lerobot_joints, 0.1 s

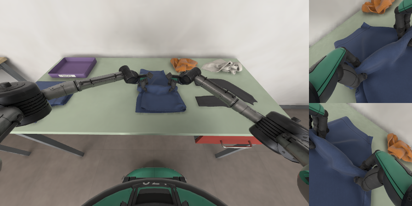R joints 54 33 -56 82 43 -53 36, 615 -99 820, 0 21 -98, 98 17 4, 4, tips 16 31 124, 21 49 125, 4 51 123, -12 45 121, -28 79 110. L joints 78 32 -91 79 52 -42 55, 618 54 820, -1 -20 -98, -98 18 -3, 4, tips 17 -32 124, 22 -51 126, 7 -51 124, -12 -47 121, -27 -49 109. Torso joints 254. Base. Head 0 46. Camera 127 0 1299, 61 0 -79, 0 -100 0
{"right_j1.pos": 54.0, "right_j2.pos": 32.7, "right_j3.pos": -56.2, "right_j4.pos": 82.5, "right_j5.pos": 43.5, "right_j6.pos": -52.5, "right_j7.pos": 36.0, "right_grip.pos": 4, "right_thumb_x.pos": 16.5, "right_thumb_y.pos": 30.8, "right_thumb_z.pos": 123.9, "right_index_x.pos": 21.2, "right_index_y.pos": 48.5, "right_index_z.pos": 125.1, "right_middle_x.pos": 3.8, "right_middle_y.pos": 51.4, "right_middle_z.pos": 123.5, "right_ring_x.pos": -12.3, "right_ring_y.pos": 45.0, "right_ring_z.pos": 120.6, "right_little_x.pos": -28.0, "right_little_y.pos": 79.2, "right_little_z.pos": 109.6, "left_j1.pos": 77.7, "left_j2.pos": 31.5, "left_j3.pos": -90.7, "left_j4.pos": 79.3, "left_j5.pos": 52.0, "left_j6.pos": -42.0, "left_j7.pos": 55.5, "left_grip.pos": 4, "left_thumb_x.pos": 17.0, "left_thumb_y.pos": -32.0, "left_thumb_z.pos": 123.8, "left_index_x.pos": 21.9, "left_index_y.pos": -51.0, "left_index_z.pos": 125.9, "left_middle_x.pos": 6.9, "left_middle_y.pos": -50.7, "left_middle_z.pos": 124.1, "left_ring_x.pos": -11.9, "left_ring_y.pos": -47.3, "left_ring_z.pos": 121.4, "left_little_x.pos": -27.3, "left_little_y.pos": -48.7, "left_little_z.pos": 109.4, "t1.pos": 253.6, "forward.pos": 0.0, "left.pos": 0.0, "turn_left.pos": 0.0, "pan.pos": -0.1, "tilt.pos": 45.8}

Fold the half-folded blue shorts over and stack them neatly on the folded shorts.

{"right_j1.pos": 53.9, "right_j2.pos": 32.5, "right_j3.pos": -56.3, "right_j4.pos": 81.7, "right_j5.pos": 43.6, "right_j6.pos": -52.3, "right_j7.pos": 35.7, "right_grip.pos": 0, "right_thumb_x.pos": 20.4, "right_thumb_y.pos": 73.4, "right_thumb_z.pos": 101.9, "right_index_x.pos": 17.9, "right_index_y.pos": 23.9, "right_index_z.pos": 111.1, "right_middle_x.pos": 4.9, "right_middle_y.pos": 42.7, "right_middle_z.pos": 119.0, "right_ring_x.pos": -11.6, "right_ring_y.pos": 42.2, "right_ring_z.pos": 119.1, "right_little_x.pos": -27.0, "right_little_y.pos": 78.2, "right_little_z.pos": 109.6, "left_j1.pos": 77.3, "left_j2.pos": 31.2, "left_j3.pos": -90.8, "left_j4.pos": 78.5, "left_j5.pos": 52.2, "left_j6.pos": -41.7, "left_j7.pos": 55.3, "left_grip.pos": 0, "left_thumb_x.pos": 21.3, "left_thumb_y.pos": -75.4, "left_thumb_z.pos": 100.7, "left_index_x.pos": 17.8, "left_index_y.pos": -23.7, "left_index_z.pos": 111.4, "left_middle_x.pos": 5.1, "left_middle_y.pos": -40.9, "left_middle_z.pos": 119.1, "left_ring_x.pos": -11.2, "left_ring_y.pos": -42.8, "left_ring_z.pos": 118.5, "left_little_x.pos": -27.6, "left_little_y.pos": -48.7, "left_little_z.pos": 109.3, "t1.pos": 253.1, "forward.pos": 0.0, "left.pos": 0.1, "turn_left.pos": 0.0, "pan.pos": 0.0, "tilt.pos": 45.8}
